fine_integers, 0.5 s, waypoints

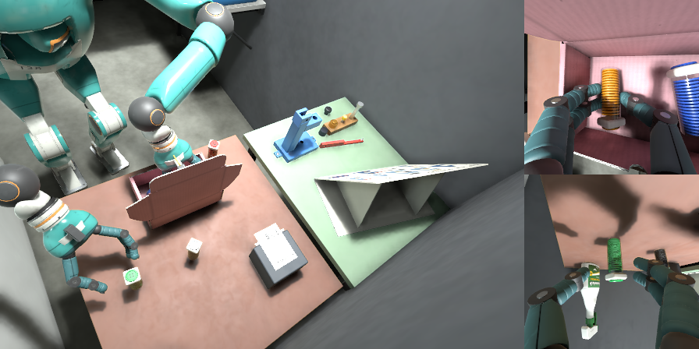R 747 -136 72, 73 24 -64, -31 95 1, 61, tips 0 -40 145, 12 39 147, -12 39 147. L 647 116 26, 39 22 -89, -15 -94 -30, 21, tips 0 19 145, 12 -21 146, -12 -18 147. Base. Camera 966 -129 727, -27 50 -82, 65 72 23
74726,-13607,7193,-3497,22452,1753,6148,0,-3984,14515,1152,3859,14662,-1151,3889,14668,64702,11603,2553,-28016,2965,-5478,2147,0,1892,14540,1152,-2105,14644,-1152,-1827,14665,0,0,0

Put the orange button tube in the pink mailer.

76541,-12604,5448,-3597,22440,1800,3805,0,-2731,14517,1151,2611,14664,-1152,2642,14670,64634,11593,2557,-28061,3022,-5367,1969,0,1896,14541,1152,-2106,14645,-1152,-1830,14667,2,0,0
